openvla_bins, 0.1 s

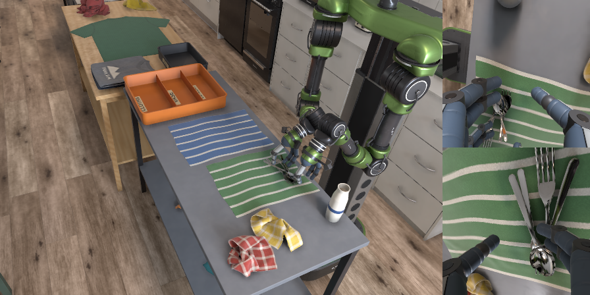R 247 59 1509, -35 79 50, 85 5 52, 55, tips 0 -32 145, 12 35 147, -12 46 148. L 324 117 1386, -6 76 65, -81 34 -47, 40, tips 0 29 146, 12 -28 147, -12 -28 147. Base. Camera 1083, 5 -75 -65

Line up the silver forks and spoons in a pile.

127 121 132 131 132 123 108 128 128 128 128 128 128 128 127 128 128 128 128 128 128 128 80 128 128 128 128 128 128 128 128 128 128 128 128
